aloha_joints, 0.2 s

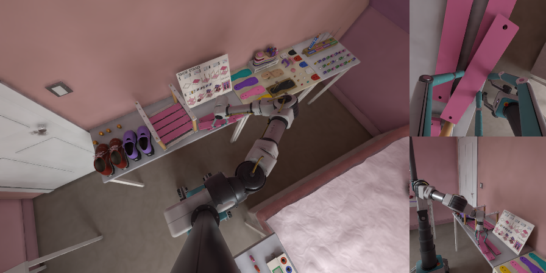R joints 85 64 -121 111 73 -58 -115, 474 -361 36, 0 1 -100, -98 21 0, 59, tips 0 -43 199, 26 18 198, -26 18 198. Torso joints 430. Base. Camera 33 -35 1169, 32 -15 -93, -44 -90 0
[1.489, 1.114, -2.111, 1.940, 1.273, -1.013, -2.008, 0.33, 0.000, -0.043, 0.199, 0.026, 0.018, 0.198, -0.026, 0.018, 0.198, 0.430, 0.000, 0.000, 0.000]

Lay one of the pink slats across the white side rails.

[1.549, 1.164, -2.085, 2.007, 1.307, -1.087, -2.019, 0.25, 0.000, -0.021, 0.195, 0.022, 0.003, 0.196, -0.024, 0.002, 0.196, 0.431, 0.000, 0.000, 0.000]
